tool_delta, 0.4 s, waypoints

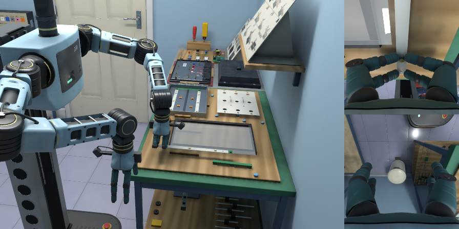R -133 663 773, 0 100 0, 11 0 99, 112, tips 19 -66 131, 19 66 131, -19 66 131, -19 -66 131. L -30 739 1088, 0 100 0, -13 0 -99, 8, tips 19 12 108, 19 -12 108, -19 -12 108, -19 12 108. Base. Camera 777, 1 47 88, 100 -2 0

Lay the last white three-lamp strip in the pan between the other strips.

R500500500500500500500 L500500471500500500492t500495497i500509494m500508494r500492494 B500500500
